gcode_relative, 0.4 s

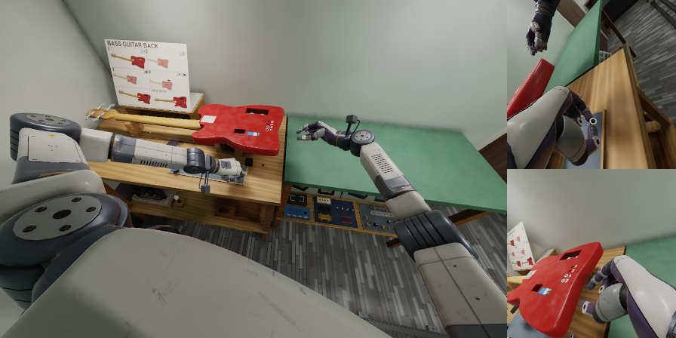R 679 93 969, -34 85 -41, 93 37 0, 10, tips 15 29 125, 16 65 125, 6 44 74, -10 40 66, -21 39 59. L 451 278 823, 21 -3 -98, -62 77 -16, 0, tips 18 -35 106, 19 -56 107, 7 -44 68, -10 -41 61, -21 -40 55. Base. Head 26 53. Camera 116 33 1441, 54 26 -80, 44 -90 0

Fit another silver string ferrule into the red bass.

T1 G91 G1 X0.0 Y0.0 Z0.0 A0.0 B0.0 C0.0 S10.3
T2 G91 G1 X4.6 Y1.6 Z0.4 A-5.8 B6.8 C4.6 S0.0
